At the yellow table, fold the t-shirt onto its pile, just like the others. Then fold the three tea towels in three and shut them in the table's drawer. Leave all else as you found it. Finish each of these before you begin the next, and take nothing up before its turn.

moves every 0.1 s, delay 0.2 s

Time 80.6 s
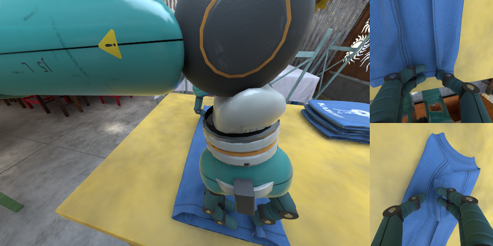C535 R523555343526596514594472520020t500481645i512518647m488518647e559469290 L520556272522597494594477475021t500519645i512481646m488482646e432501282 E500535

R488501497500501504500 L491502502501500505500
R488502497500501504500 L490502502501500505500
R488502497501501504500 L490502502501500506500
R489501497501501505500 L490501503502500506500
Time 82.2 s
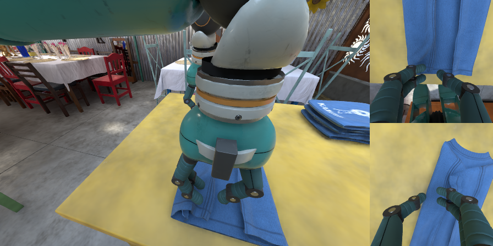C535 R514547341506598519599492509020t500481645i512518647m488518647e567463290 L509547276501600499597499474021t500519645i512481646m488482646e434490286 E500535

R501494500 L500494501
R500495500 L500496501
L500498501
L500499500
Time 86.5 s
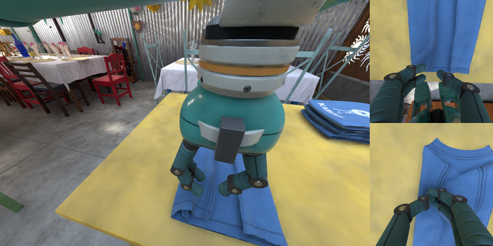C535 R520557349504599514600497491000t500500643i512501645m488501645e565473290 L509544277500600500597500474021t500519645i512481646m488482646e435488287 E500535

R486499500502501500500
R489497500502502500500
R493492499501503500500
R498488499500503501500
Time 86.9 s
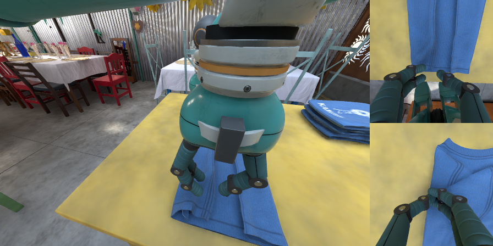C535 R514556349505598517599497489000t500500643i512501645m488501645e561473290 L509544277500600500597500474021t500519645i512481646m488482646e435488287 E500535

R500485499500503501500
R500485499500503500500
R500485500500503500500
R500488499
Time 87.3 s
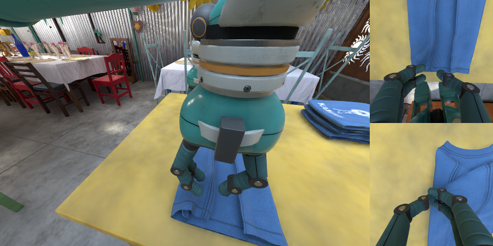C535 R514550349505598517599498484000t500500643i512501645m488501645e562469290 L509544277500600500597500474021t500519645i512481646m488482646e435488287 E500535

R500490499500501500500t500513492i500488494m500488494
R500493500t500507496i500494497m500494497
Rt500500499i500499499m500499499
Rt500497501i500502501m500502501
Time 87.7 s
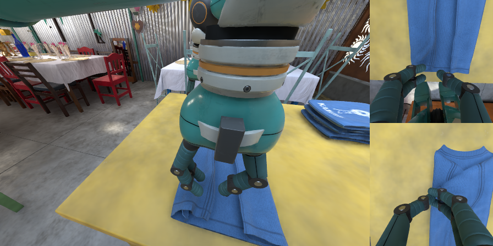C535 R514546349505598517599498483000t500499643i512502645m488502645e563466290 L509544277500600500597500474021t500519645i512481646m488482646e435488287 E500535

R500500500
hold
R500500499500501501500t500498500m500501500 Lt500505500i500496500m500495500
R502499496499503501500t500493501i500506501m500506501e503494500 L498500501500497500500t500508500i500493500m500492500
R504497493499505501500t500483502i500517502m500516502e506492500 L495500501500493500500i500493500
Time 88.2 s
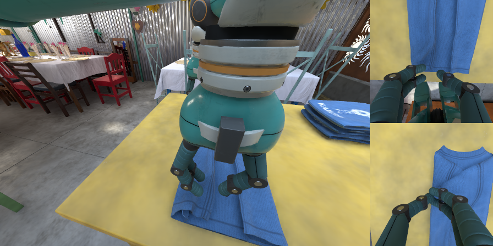C535 R514546349505598517598498483000t500496644i512504646m488504646e563466290 L509544277500600500597500474021t500519645i512481646m488482646e435488287 E500535

R505494488498508501500t500479502i500522501m500520501 L491499502500489500500
R507493483497511501500t500482501i500518500m500518500 L488498503500486500500
R509493481497513502500m500511499 L487498503500483500500
R509493480497514502500t500496500m500505500 L487498503500483500500
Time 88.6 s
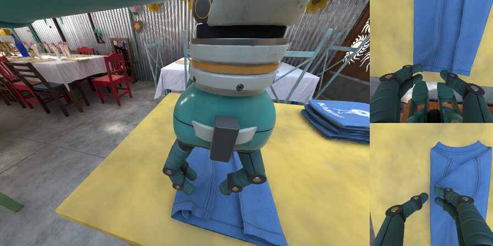C535 R516544344505599514596499471029t500476646i512523647m488522647e567462290 L505543278500600500599500489036t500527645i512474646m488474646e431488287 E500535

R508493479497515502500i500501500 L486498503500482501500
R507493479496514502500 L486499503499482500500
R507494480496514502500t500501500m500499500 L487499503499482500500
R507494480497514502500 L488498502500483500500
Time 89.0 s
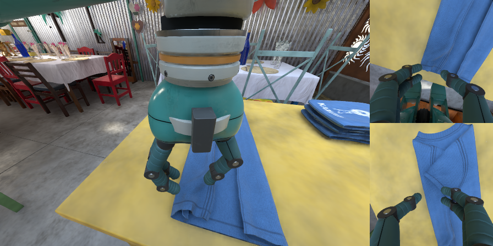C535 R520541334504600509587501451038t500472646i512527647m488527647e575459288 L499542279500600500599500516036t500527645i512474646m488474646e425489285 E500535

R507495479497514502500 L488498502500483501500
R506496479496514502500 L488498502500482501500
R506498479496514502500 L488498502500482500500
R505498479497514502500 L488499502500483500500
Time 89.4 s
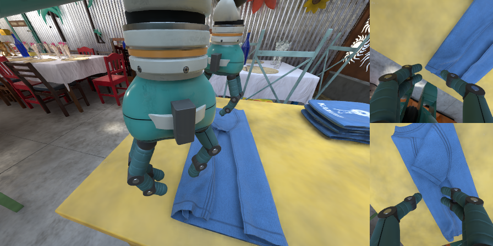C535 R522539327502600504576501436037t500473646i512527647m488526647e581456286 L494542280500600500592500538036t500527645i512474646m488474646e420490284 E500535

R504499479497513502500 L488499502500483500500
R504500479498513501500 L489498501500482500500
R504501478499513500500 L489498501500482500500
R504500478500513500500 L489499501500482501500
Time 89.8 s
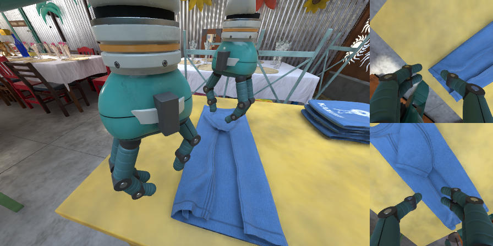C535 R524539316500600500559500420037t500473646i512527647m488526647e587454284 L489541280501600500577500564036t500527645i512474646m488474646e414490282 E500535

R504500479500513500500 L489499501500482501500
R503500478499513500500 L490498500500483500500
R503500478499513500500e506493496 L490498500500483500500
R503500478500513500500 L490498501500482500500
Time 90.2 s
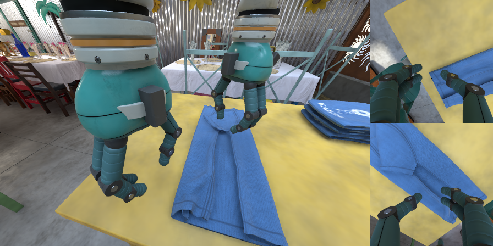C535 R526539308500600500545500410037t500473646i512527647m488526647e591452282 L485540281500600500559500581036t500527645i512474646m488474646e410491280 E500535

R503500478500512500500 L490499500500483500500
R503500477499513500500 L490499500500483500500
R502500478499513500500 L491498500500482501500e491494497
R501500478499513500500 L491498500500482501500e491488499
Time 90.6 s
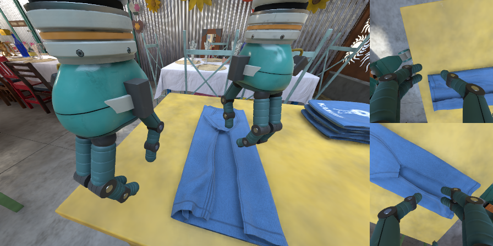C535 R527539297500600500524500403037t500473646i512527647m488526647e594450281 L480540281500600500533500594036t500527645i512474646m488474646e406492278 E500535

R501500479500512500500 L491498500500483500500e490490498
R501501480500511500500 L492500499499485500500
R500500484499509500500 L494499499500488500500
R500500489499506500500 L496499499500492500500
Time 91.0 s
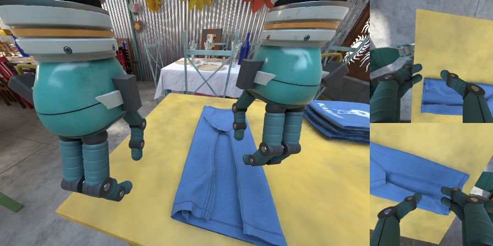C535 R528539288500600500508500400037t500473646i512527647m488526647e595449280 L476539281500600500511500599036t500527645i512474646m488474646e402489277 E500535

R500500494500503500500 L498500500500496500500
hold
hold
L500500500500500500500
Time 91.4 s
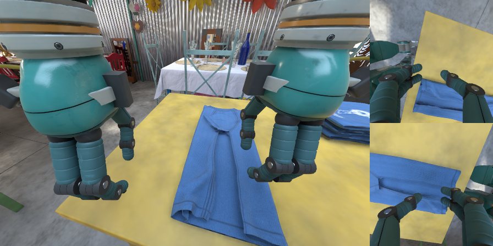C535 R528539284500600500500500400037t500473646i512527647m488526647e595449279 L475539280500600500500500600036t500527645i512474646m488474646e401489276 E500535

B500500499
B499501489
B498502473
B497504456
B496505444
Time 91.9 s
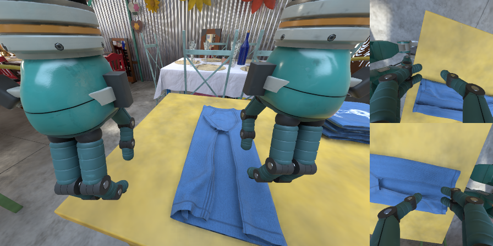C535 R528539284500600500500500400037t500473646i512527647m488526647e596449278 L475539280500600500500500600036t500527645i512474646m488474646e402489278 E500535

B496505439
B496505443
B497504454
B498503470
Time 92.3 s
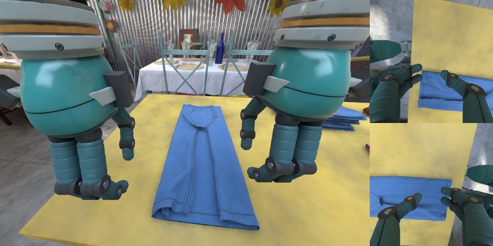C535 R528539284500600500500500400037t500473646i512527647m488526647e597449277 L475539280500600500500500600036t500527645i512474646m488474646e402489278 E500535

B500501488
hold
hold
hold
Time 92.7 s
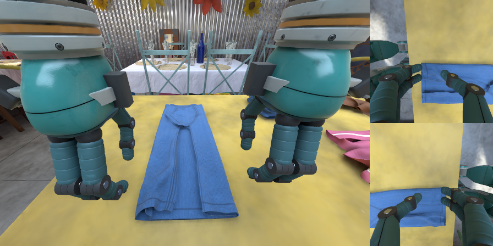C535 R528539284500600500500500400037t500473646i512527647m488526647e596449279 L475539280500600500500500600036t500527645i512474646m488474646e401489276 E500535

hold
R498503498 L501503499
R495507497 L503507499
R492512495 L505512498
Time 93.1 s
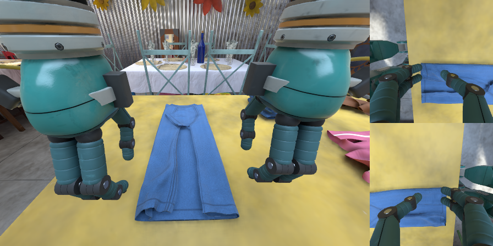C535 R528539284500600500500500400037t500473646i512527647m488526647e595450280 L475539281500600500500500600036t500527645i512474646m488474646e401489276 E500535

R489515493 L506515497
R488517492 L508517496
R488518491 L508517496
R488517491 L508517496
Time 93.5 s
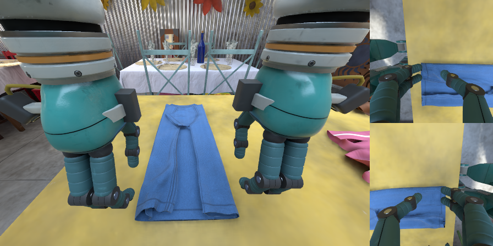C535 R524544282500600500500500400037t500473646i512527647m488526647e590454283 L477544279500600500500500600036t500527645i512474646m488474646e403493276 E500535

R489516492 L507516497
R491513494 L505512497
R494508496 L503508498
R497504498 L502505499
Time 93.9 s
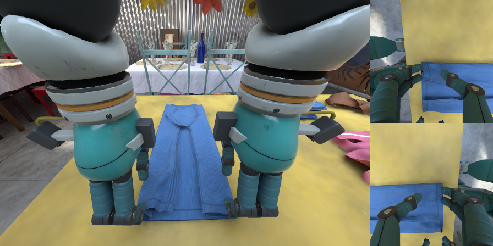C535 R518552278500600500500500400037t500473646i512527647m488526647e585460286 L480552278500600500500500600036t500527645i512474646m488474646e406498276 E500535

hold
hold
hold
R500502500 L500501500
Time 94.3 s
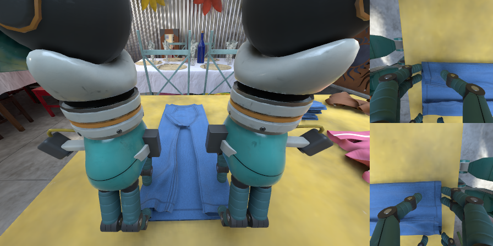C535 R518553278500600501500501400037t500473646i512527647m488526647e584461286 L481553278500600500500500600036t500527645i512474646m488474646e406498276 E500535

R500505501 L501504500
R500508501 L502508500
R500511500 L502510501
R500512500e497506501 L502510501
R500511500e497505501 L502510500
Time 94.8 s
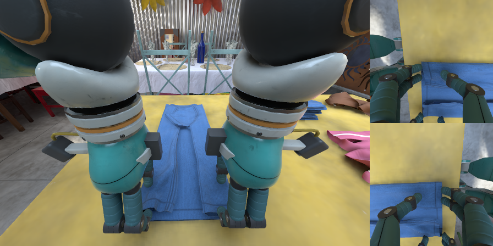C535 R518556278500600500500500400037t500473646i512527647m488526647e583464286 L482556278500600500500500600036t500527645i512474646m488474646e407500275 E500535

R500508501 L502508500
R500507500 L501506500
L501504500
R500503500i500499500
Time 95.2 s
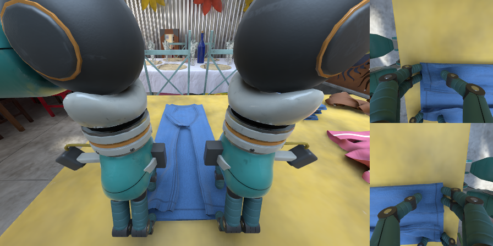C535 R518560278500600501500501400036t500473646i512527647m488526647e582466287 L482559278500600501500499600036t500526645i512474646m488474646e408502275 E500535

Lt500501501
Ri500499500
Rm500500499 Lt500502501
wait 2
Rt500504500i500496500m500496500 Lt500498501i500504500m500504500
R500503500499500500500t500505500i500495500 Lt500497500
Rt500505500i500495500 Lt500496500i500504500m500504500
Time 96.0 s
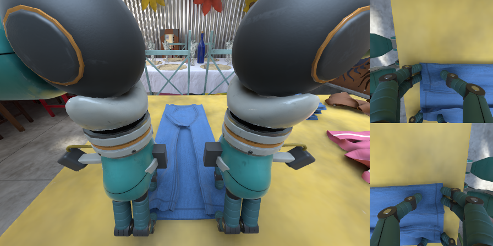C535 R518560278500600501500501400035t500473645i512525647m488525646e582466287 L482559278500600501500499600035t500526645i512475646m488475646e408502275 E500535

Rt500505500i500495500m500496500 L500503499t500496500i500504500m500504500
Rt500505500i500495500m500496500 Li500504500m500504500
Rt500505500 Lt500496500i500504500m500504500
Rt500505500i500496500m500496500 Li500504500m500504500
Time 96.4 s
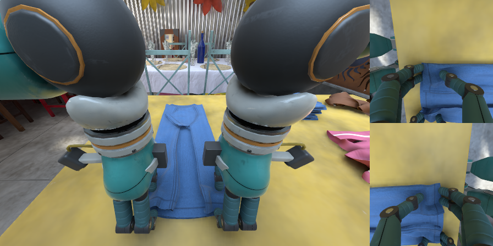C535 R517560278500600501500501400025t500478645i512519646m488521646e582466287 L483559278500600501500499600027t500523645i512480646m488480646e408502275 E500535

Rt500505500i500496500 Li500504500m500504500
Rt500505500i500496500m500496500 Lt500497501i500504500m500504500
Rt500505500i500496500m500496500 Lt500497501i500504500m500504500
R501503499t500499500i500496500 Lt500502500i500504500m500505500
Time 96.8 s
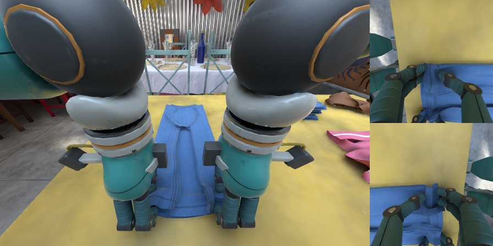C535 R517560278500600501500501400016t500483645i512515646m488517646e582466287 L483559278500600501500499600020t500521645i512484646m488484646e408502275 E500535

Ri500496500m500496500 Lt500502500i500505500m500505500
Ri500495500m500496500 Li500505500m500505500
Rm500496500 Lt500502501i500505500m500505500
Ri500495500m500496500 Li500505500m500505500
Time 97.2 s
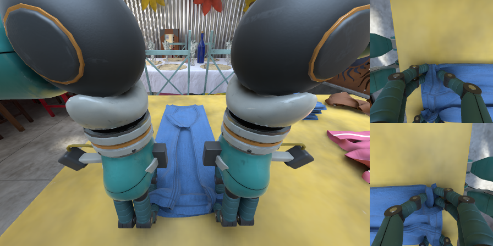C535 R517560278500600500500500400013t500482645i512512646m488513646e582466287 L483559278500600501500499600016t500521645i512489647m488489647e408502275 E500535

Ri500495500m500496500 Li500505500m500505500
Ri500495500m500495500 Li500505500m500506500
Ri500494500m500495500 Li500505500m500506500
Ri500494500m500495500 Li500505500m500506500
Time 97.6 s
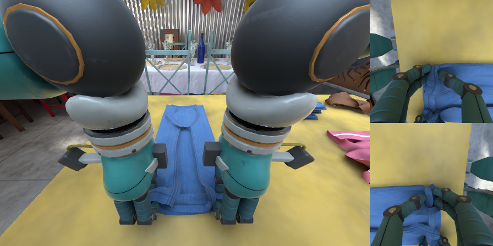C535 R517560278500600500500500400010t500482645i512508647m488510647e582466287 L483559278500600501500499600012t500522645i512494647m488493647e408502275 E500535

Ri500494499m500494499 Lt500492498i500507497m500508496
Ri500499499m500494499 Lt500481494i500513493m500514492
Ri500498499m500496499 Lt500474489i500517490m500519489
Rt500509497i500491496m500493496
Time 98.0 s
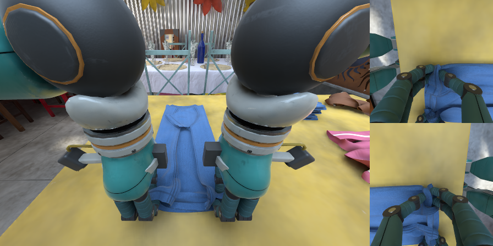C535 R517560278500600500500500400007t500481645i512505647m488506647e582466287 L483559278500600501500499600003t500520644i512500646m488499646e408502275 E500535

Rt500519492i500484492m500486492
Rt500525488i500479489m500482490 Li500515492
hold
R501502499i500483491
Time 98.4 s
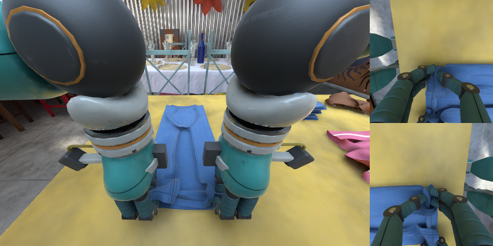C535 R517560278500600500500500400001t500483644i512501645m488502645e582466287 L483559278500600501500499600000t500516644i512502645m488499646e408502275 E500535

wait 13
R501499499 L500499499
R501494499 L500495499
R501488500 L500488500
R500483501 L499483501
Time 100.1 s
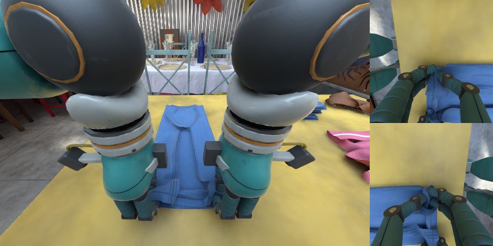C535 R518558278500600500500500400001t500484644i512501646m488502645e583465286 L483558278500600500500500600000t500516644i512502645m488499646e408501275 E500535

R500480500 L499481501
R500480500 L500480501
R500481500 L500481500
R500482501e502484498 L500482500
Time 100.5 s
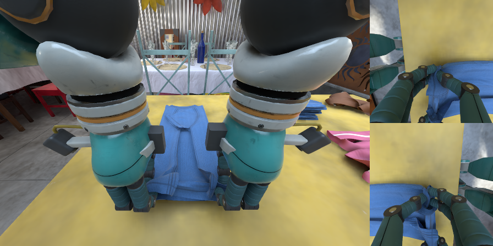C535 R518550278500600500500500400001t500484644i512501646m488502645e584460286 L482549278500600500500500600000t500516644i512502645m488499646e408497277 E500535

R500485501 L500486501
R500490500 L500491500
L500496500
R500499500
